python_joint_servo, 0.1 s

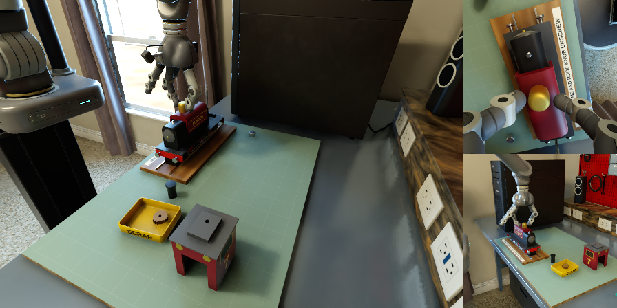R joints -8 13 22 115 -23 62 -154, 465 215 193, 0 0 -100, -99 15 0, 34, tips 0 -30 176, 30 125 157, 0 28 178, -30 122 159. Torso joints 772. Base. Camera 938 -273 456, -44 71 -55, 84 54 2
arm.servo_j([-0.141, 0.233, 0.384, 2.007, -0.397, 1.077, -2.696])
arm.gripper.move(0.034)
arm.move_thumb(0.000, -0.030, 0.176)
arm.move_index(0.030, 0.125, 0.157)
arm.move_middle(0.000, 0.028, 0.178)
arm.move_ring(-0.030, 0.122, 0.159)
torso.move(0.772)
base.move(0.000, 0.000, 0.000)

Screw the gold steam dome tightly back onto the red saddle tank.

arm.servo_j([-0.148, 0.235, 0.380, 2.007, -0.403, 1.074, -2.666])
arm.gripper.move(0.026)
arm.move_thumb(0.000, -0.026, 0.176)
arm.move_index(0.030, 0.124, 0.157)
arm.move_middle(0.000, 0.024, 0.178)
arm.move_ring(-0.030, 0.125, 0.156)
